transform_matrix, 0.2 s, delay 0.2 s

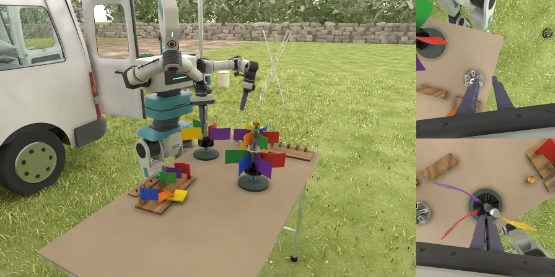R 294 40 954, 16 -8 -98, -42 -91 1, 5. L 325 347 998, -16 -12 -98, -61 79 0, 32. Base. Camera 1439 -1085 1527, -65 66 -38, 71 70 -1
right matrix: 0.893 -0.423 0.156 0.294 -0.414 -0.906 -0.084 0.040 0.177 0.011 -0.984 0.954; gripper: 0.005
left matrix: -0.777 -0.608 -0.164 0.325 -0.596 0.794 -0.120 0.347 0.203 0.005 -0.979 0.998; gripper: 0.032
base: 0.000 0.000 0.000

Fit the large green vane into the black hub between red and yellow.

right matrix: 0.893 -0.422 0.156 0.294 -0.414 -0.906 -0.084 0.040 0.177 0.010 -0.984 0.944; gripper: 0.000
